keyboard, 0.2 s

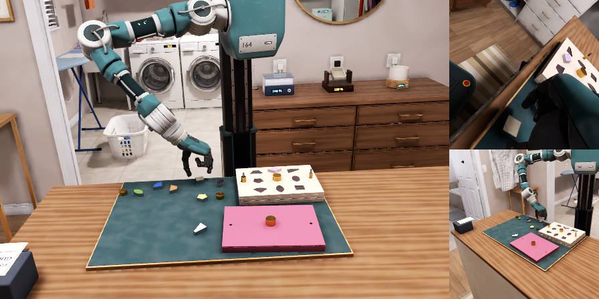R -107 564 1157, 0 100 0, 97 0 25, 32, tips 15 15 125, 15 79 126, 6 43 74, -10 40 66, -21 39 60. Base. Camera 1495, -2 39 92, 100 4 0

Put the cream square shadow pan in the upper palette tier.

> f1 x1 thumb 0 2 0 index 0 -1 0
